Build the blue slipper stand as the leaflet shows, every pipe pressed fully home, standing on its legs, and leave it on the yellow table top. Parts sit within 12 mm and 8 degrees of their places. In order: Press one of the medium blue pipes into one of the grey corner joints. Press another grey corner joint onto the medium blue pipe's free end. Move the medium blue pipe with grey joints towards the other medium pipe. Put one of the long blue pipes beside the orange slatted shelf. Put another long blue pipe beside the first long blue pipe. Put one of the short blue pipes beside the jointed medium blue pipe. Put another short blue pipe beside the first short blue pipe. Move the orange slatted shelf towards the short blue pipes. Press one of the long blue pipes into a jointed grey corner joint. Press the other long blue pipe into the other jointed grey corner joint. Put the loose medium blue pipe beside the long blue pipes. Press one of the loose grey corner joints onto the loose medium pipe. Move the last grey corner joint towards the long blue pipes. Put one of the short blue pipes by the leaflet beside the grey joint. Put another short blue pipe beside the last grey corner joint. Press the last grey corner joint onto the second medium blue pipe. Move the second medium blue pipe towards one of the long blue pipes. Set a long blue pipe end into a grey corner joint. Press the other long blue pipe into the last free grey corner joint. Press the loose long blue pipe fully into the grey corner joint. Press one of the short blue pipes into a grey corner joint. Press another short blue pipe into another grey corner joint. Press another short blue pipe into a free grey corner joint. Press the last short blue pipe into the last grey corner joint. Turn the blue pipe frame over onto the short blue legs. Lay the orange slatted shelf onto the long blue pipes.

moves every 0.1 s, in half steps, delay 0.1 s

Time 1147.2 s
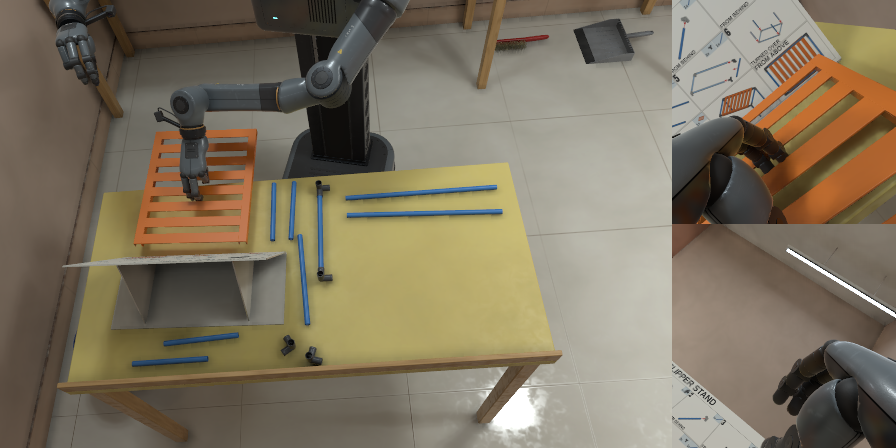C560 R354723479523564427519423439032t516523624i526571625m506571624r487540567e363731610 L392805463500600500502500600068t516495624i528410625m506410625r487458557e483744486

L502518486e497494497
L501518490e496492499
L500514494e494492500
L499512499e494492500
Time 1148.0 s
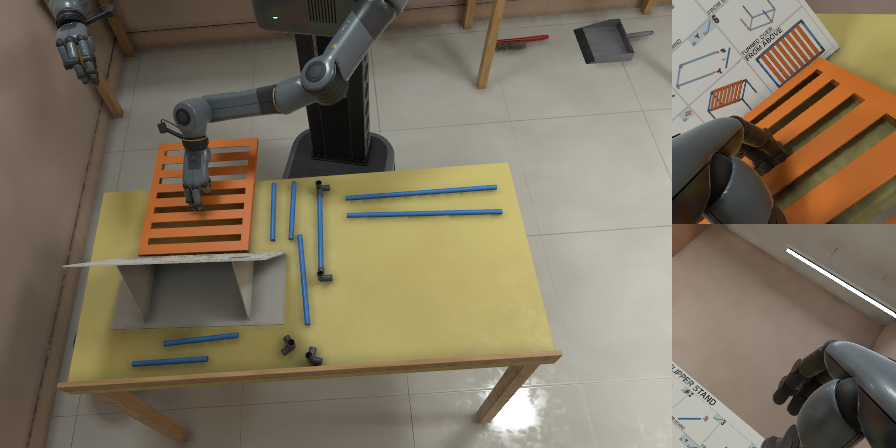C560 R354723479523564427519423439032t516523624i526571625m506571624r487540567e363731610 L392812460500600499502501600068t517495624i528410625m506410625r487458557e481741486

hold
hold
hold
hold
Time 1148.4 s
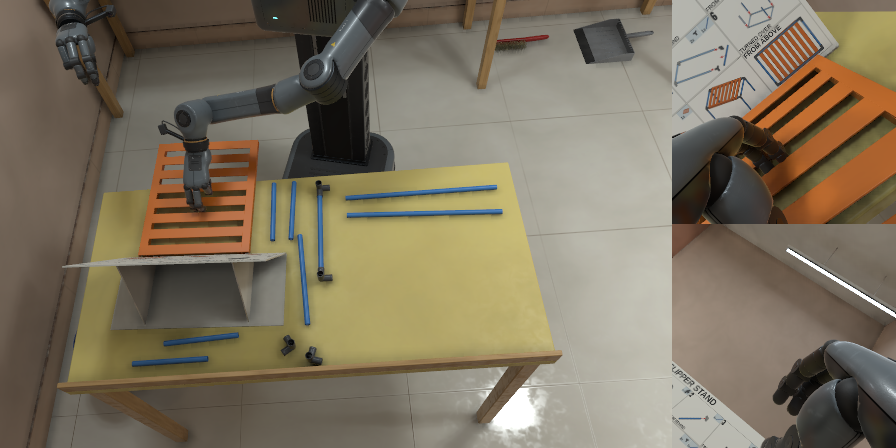C560 R354723479523564427519423439032t516523624i526571625m506571624r487540567e363731610 L392813460500600500502500600068t517495624i528410625m506410625r487458557e481740486

hold
hold
L501500499
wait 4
L500502500e497490497
Le496486496
L500504500
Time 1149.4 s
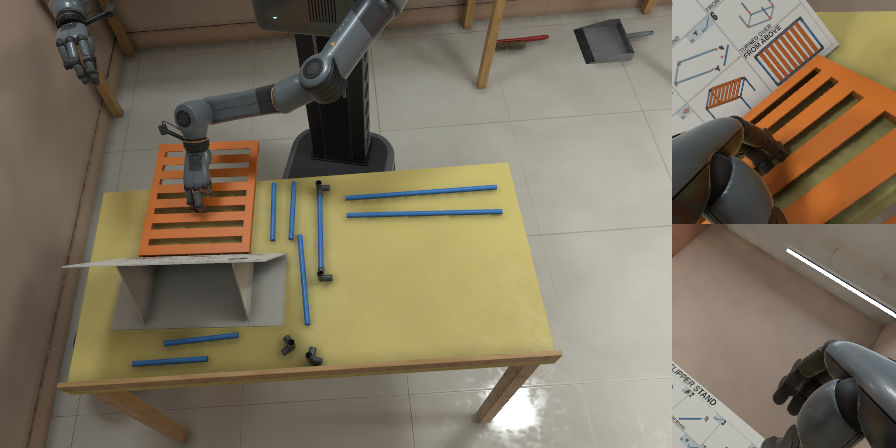C560 R354722479523564427519423439032t516523624i526571625m506571624r487540567e363731610 L392813460500600499502501600068t517495624i528410625m506410625r487458557e480738486

Le497494497
hold
hold
hold
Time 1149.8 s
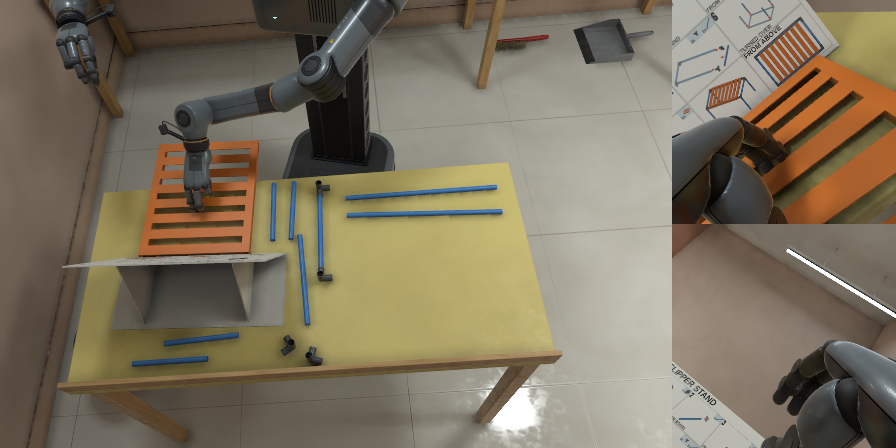C560 R354722479523564427519423439032t516523624i526571625m506571624r487540567e363731610 L392813460500600499502501600069t517495624i528410625m506410625r487458557e480737485

Lt501484499i500508500m500509499
L501502499t500499500i500501500m500501500
L501500499t500501500i500499500m500499500
Lt500501500i500498500m500498500
L500496500t500501500i500498500m500497500
L500488500t500501500i500497500m500496500
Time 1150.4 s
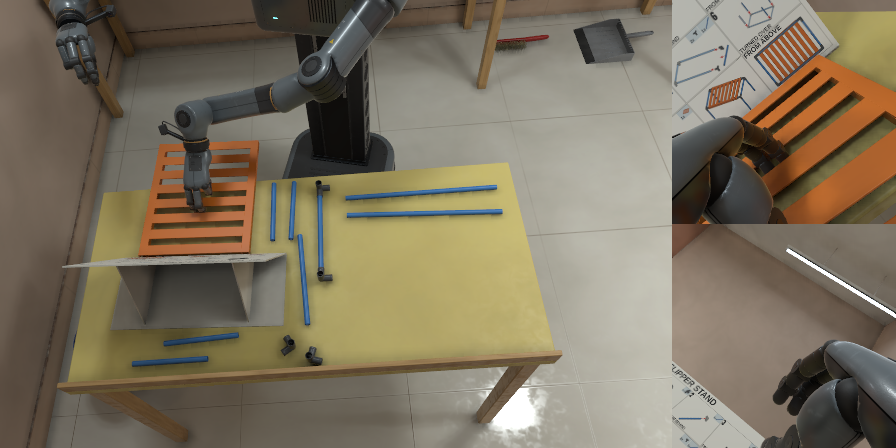C560 R354722479523564427519423439032t516523624i526571625m506571624r487540567e363731610 L392813460500600500502500600073t517498624i528407625m506408625r487458557e480737485

L500480500
L500472500t500501500i500499500
L500460500t500501500m500499500r500501503
L500450500t500502500r500501505e502464483
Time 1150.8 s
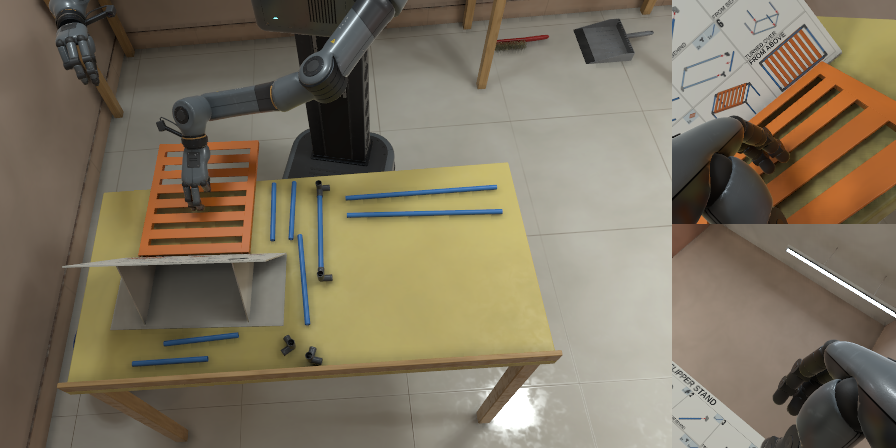C560 R354723479523564427519423439032t516523624i526571625m506571624r487540567e363731610 L392807460500600500502500600077t516499624i528406625m506406625r487458557e482735483

L500456500r500502506e499454483
L501468501r500501506e501466487
L501484501r500500505
Lr500500503
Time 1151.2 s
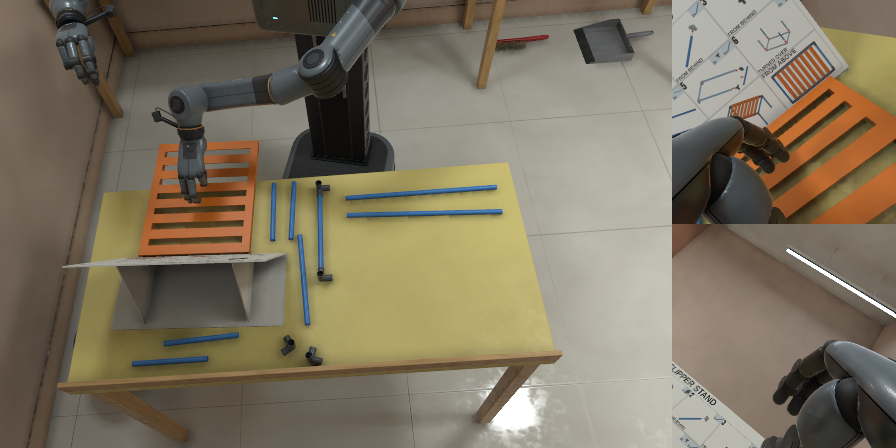C560 R354722479523564427519423439032t516523624i526571625m506571624r487540567e363731610 L392800460500600500502500600079t516501624i528406625m506405625r487460565e482728480

L500498500
Lr500500501
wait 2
R510504498501496501500t500499500i500501500m500502500 L511500499t500495500i500505500m500506500
R522508496503492503500 L527500500t500490500i499510500m500511500
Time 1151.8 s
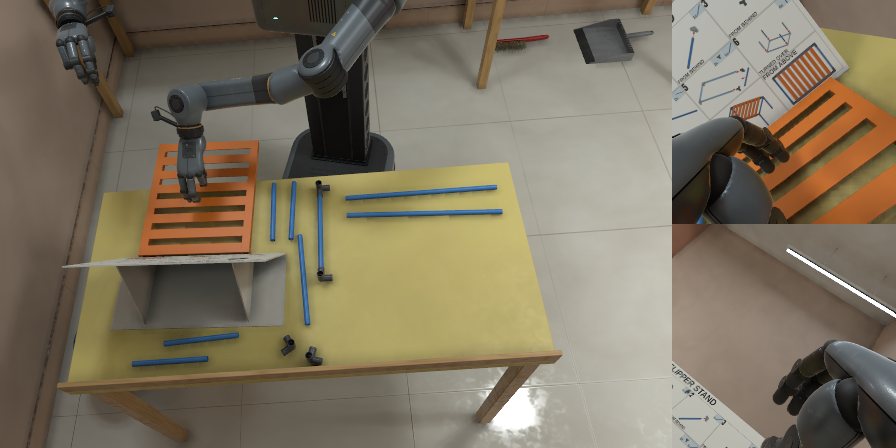C560 R354723479523564427520423439032t516523624i526571625m506571624r487540567e363731610 L392799460500600500502500600079t516501624i528406625m506405625r487460567e482728479

R541516493504484504500m500501500 L551502497500498500500t500489500i499511500m500512500
R557526490506478505500 L572502497t500489500i499511500m500512500
R574532486507472507500e485500478 L592502496t500490500i499511500m500512500e580490456
R583536485507468507500e480494474 L602502497t500490500i499512500m500512500e588486458
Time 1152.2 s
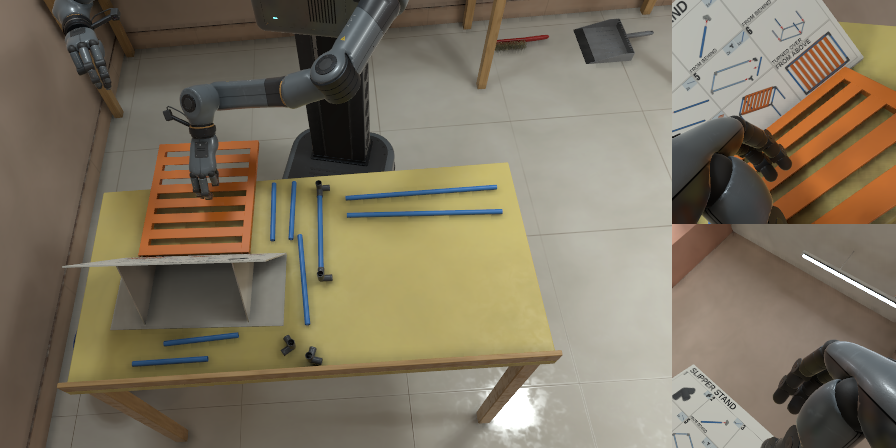C560 R364727478531567433530426440034t516522624i526572625m506572624r487540567e361732607 L405800460500600500502500600052t516488624i527419625m506420625r487460567e495727472

R586538485507466507500e475492467 L607502497500498500500t500491500i499505500m500505500e593486465
R586538485510466506500e475490462 L609500498t500492500i499505500m500504500e595488469
R588538485510466506500e472484456 L610502497501498499500t501494499i500505499m500505499r500500499e598488477
R588538485509466508500e472480451 L610502497t501500500i500503500m500502500r500501500e594486485
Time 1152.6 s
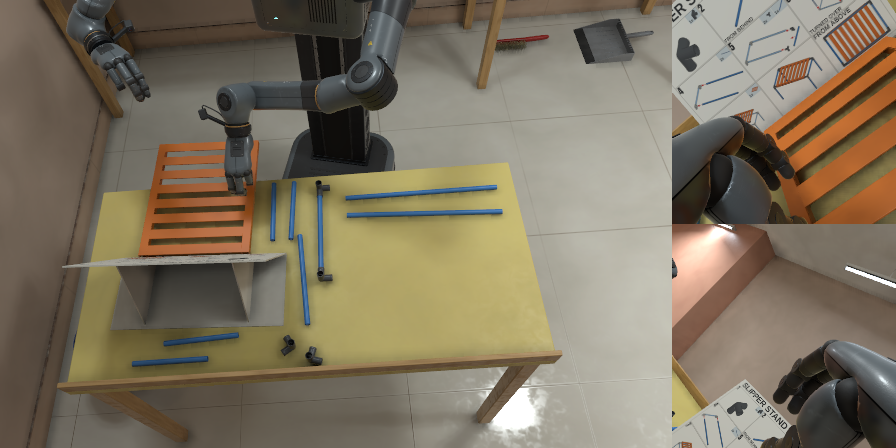C560 R383736475542573447548432445034t516522624i526572625m506572624r487540567e355730598 L428800459499600499501501600032t516478624i526428625m506429625r487460567e516724465

R588538485507466507500e470478444 L607502497t500496499i500503499m500502499r500500499e595484493
R587538487507468507500e474490436 L607502497501498499500t499500500i500499500m500499500r500500501e598482502
R586538485509470508500e478500432 L607504497e598478507
R588540485509472508500 L607502497e599476516
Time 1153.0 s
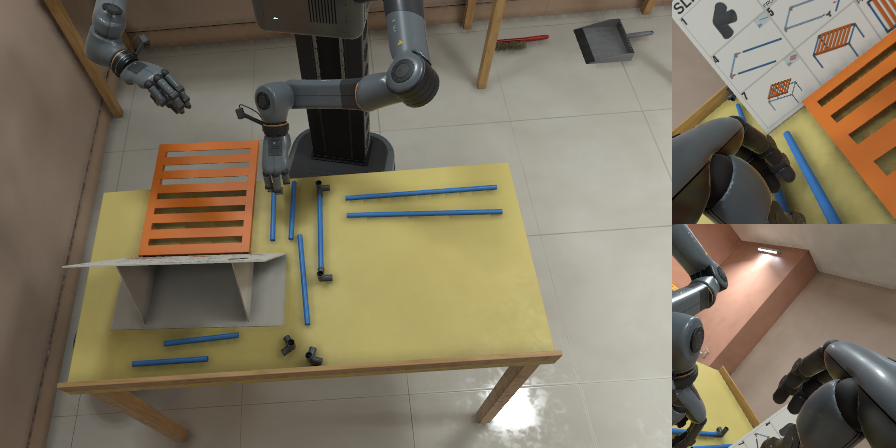C560 R402744473549579463565438455034t516522624i526572625m506572624r487540567e349727585 L451800459499600500500500600027t517475623i526431624m506431624r487460567e538720465

R588546485509478511500 L609502498t500501500e601480525
R587550487509484516500 L609502498500498497500e600476533
R586554488510492519500e489474428 L607502497e596472540
R586558488510496519500e493488427 L607500497500498500500e598468550
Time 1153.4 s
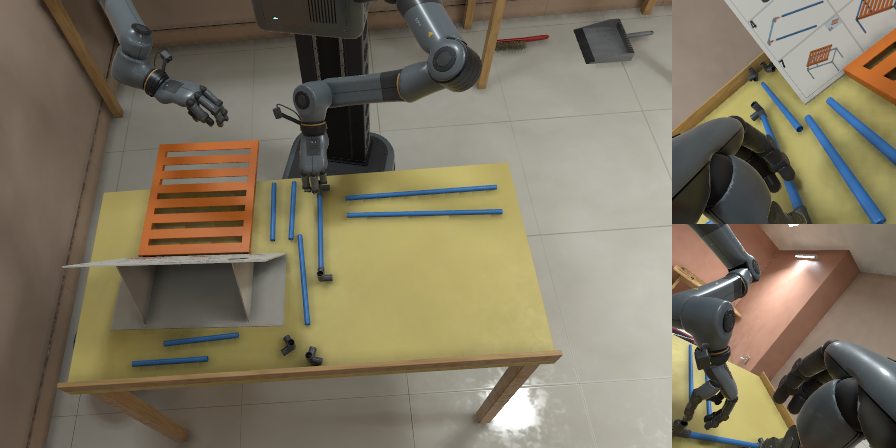C560 R420755470545586477577449461034t516522624i526572625m506572624r487540567e346722568 L474800458500600500499500600029t516476623i526430624m506431624r487460567e559715472

R584558490510498519500e498506424 L608502500e594468563
R584558490510500522500e505526419 L606502498e587468567
R587558489510500522500 L596502497e576466571
R589558488508500521500 L582502498501498499500
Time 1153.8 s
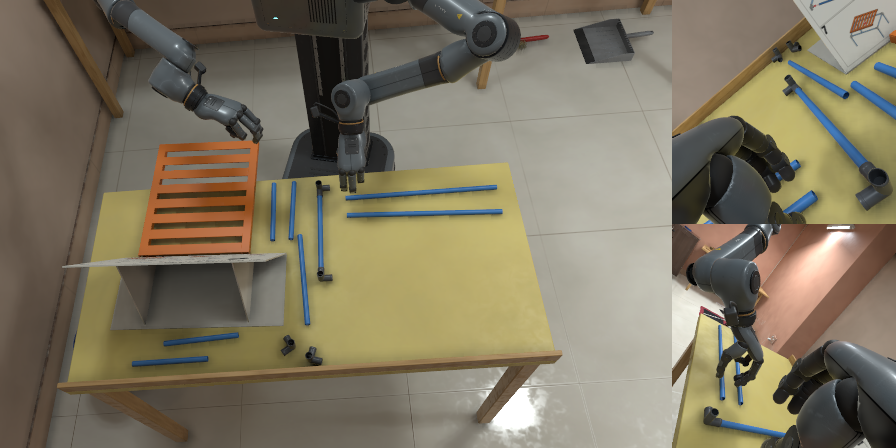C560 R437769468531594485585466459034t516522624i526572625m506572624r487540567e347727551 L497800458500600500498500600029t516476623i526430624m506431624r487460567e578708487

R587560487508500521500 L558502498
R587560487510500519500 L535500499
R586560488510500519500 L517500499
R586560488508500521500 L506500500
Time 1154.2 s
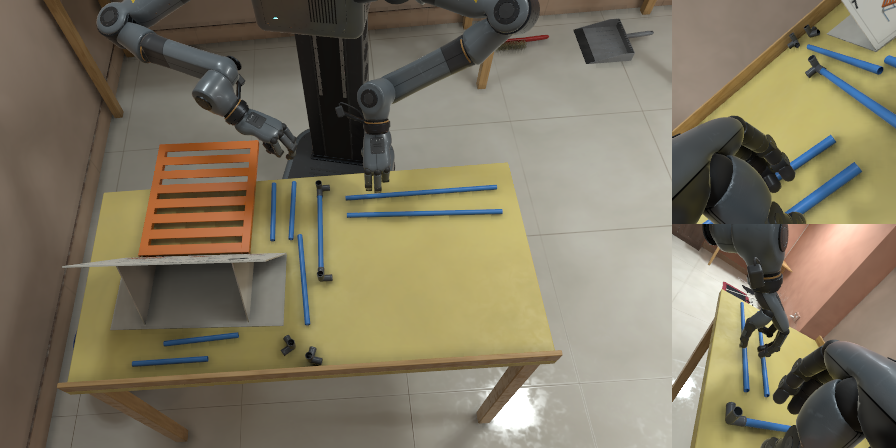C560 R455783466516598493589483458034t516522624i526572625m506572624r487540567e358742532 L508801457500600500497500600029t516476623i526430624m506431624r487460567e584705494

R579554490507500519500
R567546490507500517500
R549532493505500510500
R531520498503500505500
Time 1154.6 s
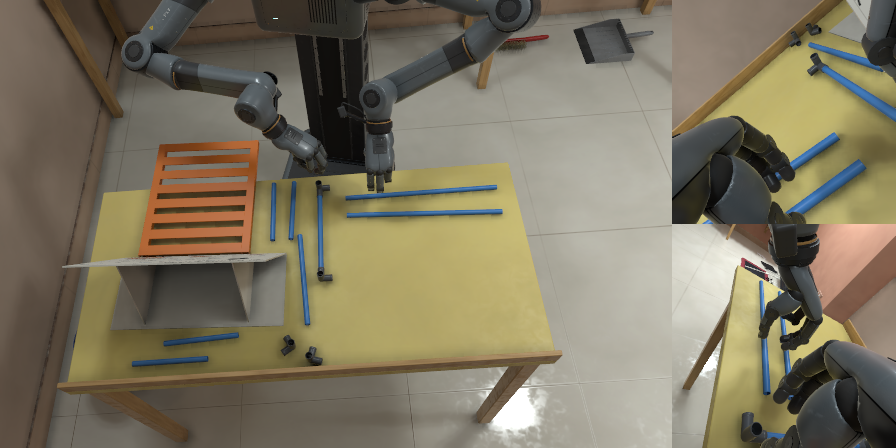C560 R470794464502600499591498458034t516522624i526572625m506572624r487540567e371750519 L509801457500600500497500600029t516476623i526430624m506431624r487460567e584705494

R513508501
R504502501
hold
hold
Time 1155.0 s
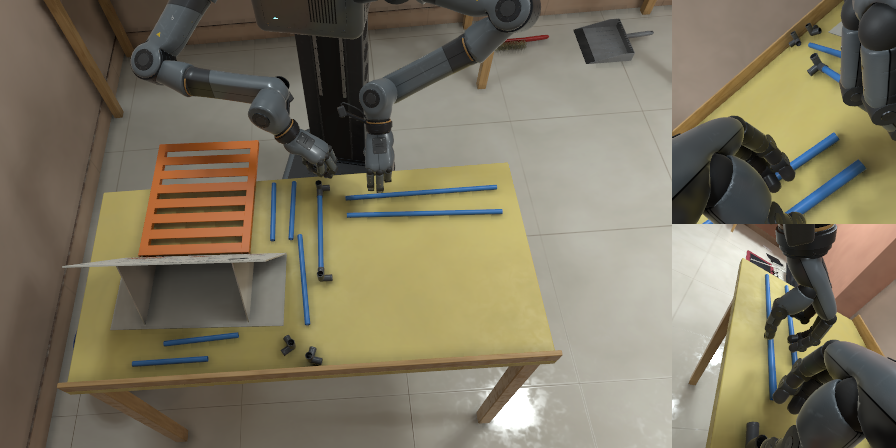C560 R472796464500600500591500458034t516522624i526572625m506572624r487540567e373751518 L508801457500600500497500600029t516476623i526430624m506431624r487460567e584705494

R499504499 L500504497
R497512497 L500510494
R496522496 L500520492
R494530495 L501526487
R494534495 L501530487
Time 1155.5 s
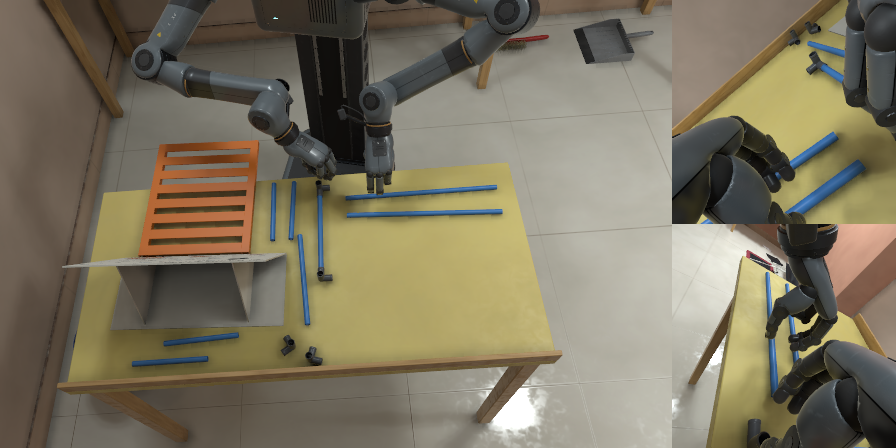C560 R472799463500600500591500458034t516522624i526572625m506572624r487540567e373752519 L508804456500600500497500600029t516476623i526430624m506431624r487460567e583707492

R496534496 L500530492
R497532497 L500528497
R499528501 L500526500
R500524500 L500522500
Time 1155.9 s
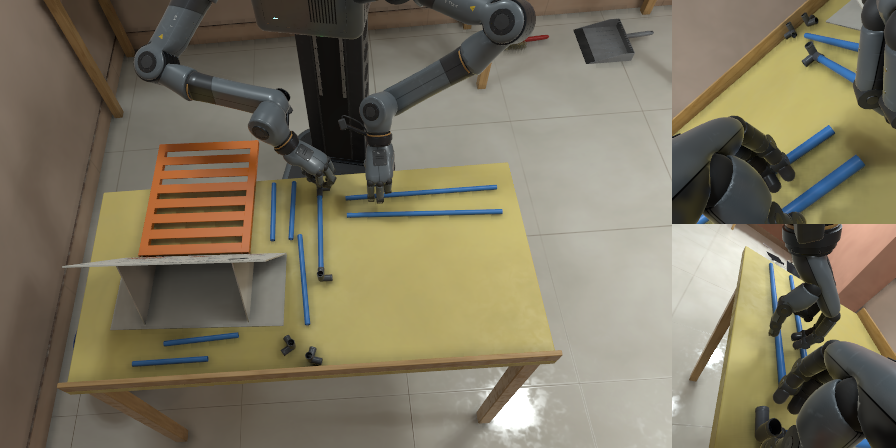C560 R471806463500600500591500458034t516522624i526572625m506572624r487540567e374754520 L508810454500600500497500600029t516476623i526430624m506431624r487460567e581711490

R500520500 L500518500e494506489
R500514500 L501514499
R500510500 L500508500
hold
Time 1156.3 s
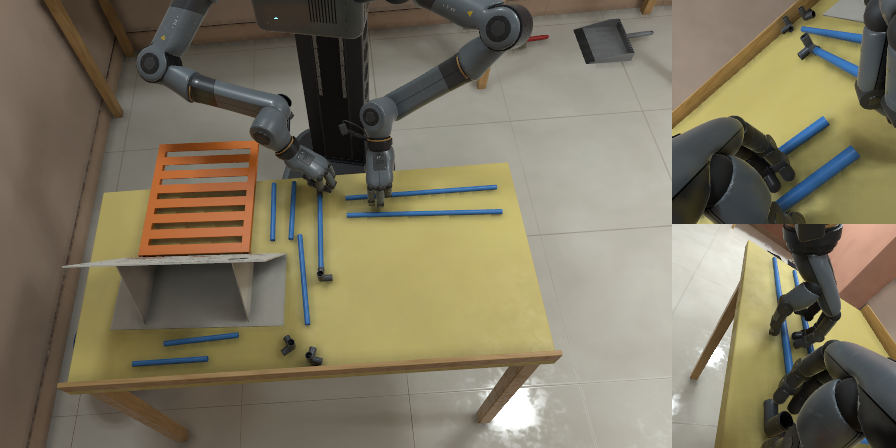C560 R471810463500600500591500458034t516522624i526572625m506572624r487540567e374755521 L508814454500600500497500600029t516476623i526430624m506431624r487460567e580712489

L500502500
Ri500501500
L500502500t501500500
Lt501500501
R500502500i500501499
Lt502500501
R500504500
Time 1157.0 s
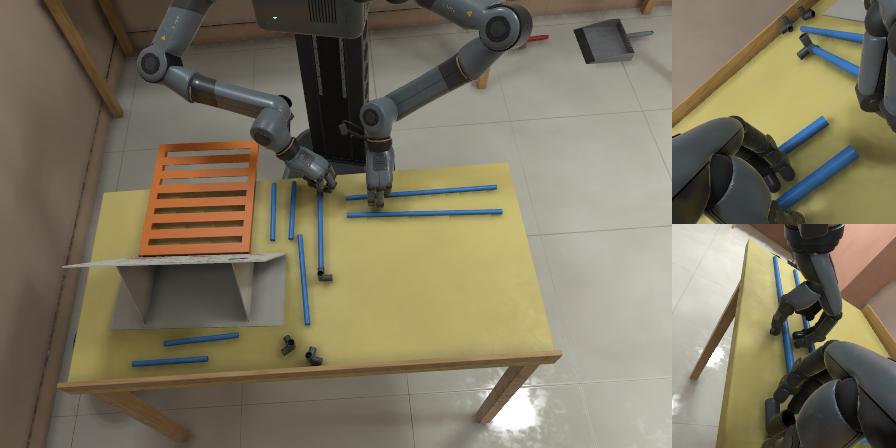C560 R471811463500600500591500458034t516522624i526573624m506572624r487540567e374756521 L508813454500600500497500600029t516476624i526430624m506431624r487460567e580712489

R500504500
Ri500500501
hold
Ri500500501 Lt502501500
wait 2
R499500499
R499494499t500504500i500497500m500497500 Lt501497500i500502500m500502500
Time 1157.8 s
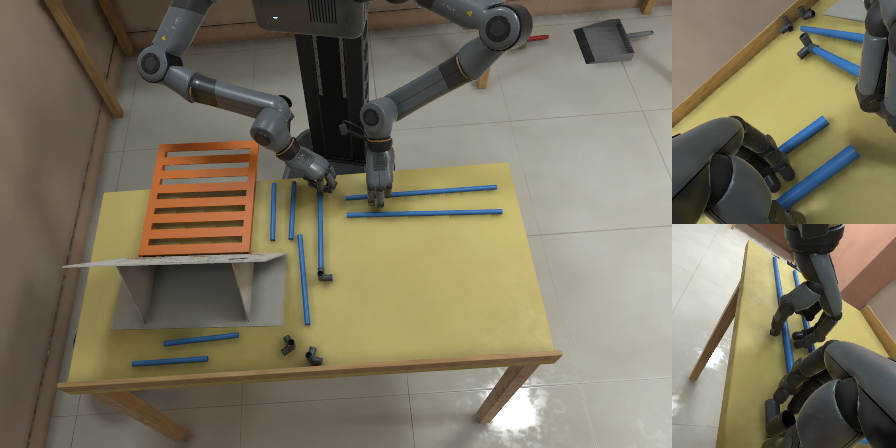C560 R471811463501600500591499458034t516522624i526572625m506572624r487540567e374756521 L509814454500600500497500600029t517476624i526430624m506431624r487460567e580712489

Rt500506500i499494500m500495500 Lt500495500i500504500m500504500
Rt500506500 Lm500504500
R500500500t500505500i499494500m500495500 Lt500494500i500504500m500504500
Rt500505500i499494500m500495500 Lt500494499i500504500m500504500
